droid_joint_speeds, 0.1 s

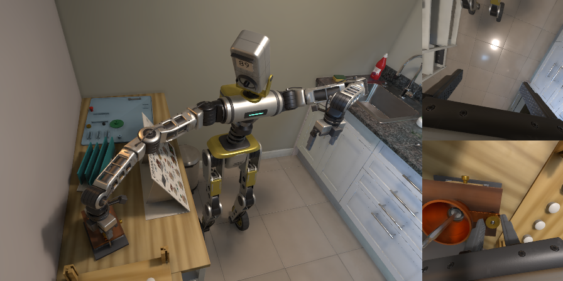R joints 94 71 -107 29 -78 85 -165, 360 -709 125, 0 0 -100, 85 53 0, 30. L joints 131 45 -100 108 -57 99 -116, 365 173 343, 0 0 -100, 0 100 0, 110. Torso joints 480. Base. Camera 949 -608 1047, -68 32 -66, 36 93 8

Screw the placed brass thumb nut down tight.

[0.00, 0.00, 0.00, 0.00, 0.00, 0.00, 0.00, 0.72, 0.00, 0.00, 0.00, 0.00, 0.00, 0.00, 0.00, 0.00, 0.000, 0.000, 0.000, 0.00]
